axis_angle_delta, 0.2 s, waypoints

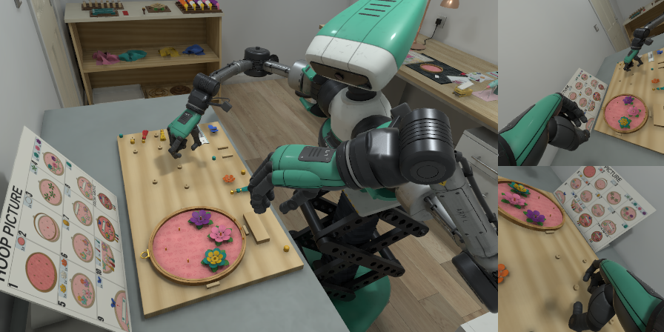R 549 -135 881, 1 0 -100, 80 60 1, 26, tips 16 18 106, 16 75 107, 7 44 74, -10 40 66, -21 39 59. L 440 382 1157, 20 -16 -97, -77 59 -26, 12, tips 15 -33 125, 21 -60 125, 4 -60 126, -12 -61 122, -28 -63 109. Base. Camera 583 724 1504, -21 -76 -61, -97 22 6

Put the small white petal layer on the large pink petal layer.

right position: 0.9 -10.4 0.1; rotation: 0.02 0.09 -1.00 2.5; thumb: 0.0 0.0 0.0; index: 0.0 0.0 0.0; middle: 0.0 -0.1 -0.1; little: 0.0 0.0 0.0
left position: 0.0 0.0 0.0; gripper: 1.2; thumb: 0.0 0.0 0.0; index: 0.0 0.0 0.0; middle: 0.0 0.0 -0.1; ring: 0.0 0.0 0.0; little: 0.0 0.0 0.0
base: 0.0 0.1 0.0
